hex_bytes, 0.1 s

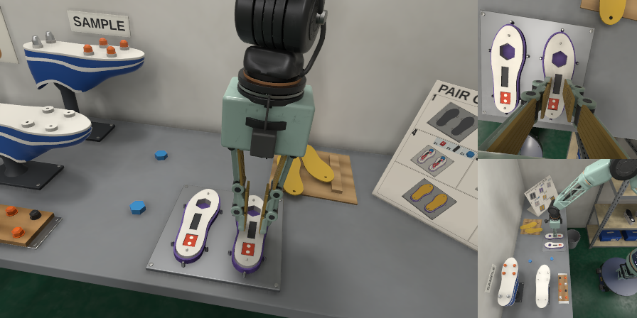R 53 396 400, 0 100 1, 99 0 -14, 24. Camera 453, 4 56 83, 100 -7 0

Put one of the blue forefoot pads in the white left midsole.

8107957997FF8067ABC39
